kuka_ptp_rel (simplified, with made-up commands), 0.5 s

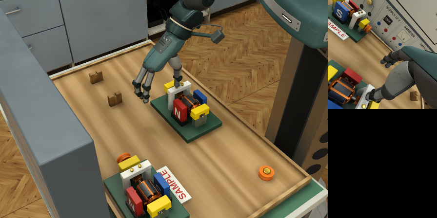R joints -17 30 134 -18 0, 479 144 106, -4 -1 -100, 95 30 -4, 78, tips 16 5 125, 24 98 125, 6 99 125. Torso joints 750. Base. Camera 630 792 665, -17 -71 -69, -97 24 -1

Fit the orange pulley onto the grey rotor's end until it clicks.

PTP_REL {A1 -0.06, A2 -4.37, A3 0.74, A4 3.61, A5 0.05}
GRIP(86.5)
SET_thumb({thumb_x -2.4, thumb_y -16.0, thumb_z -1.6})
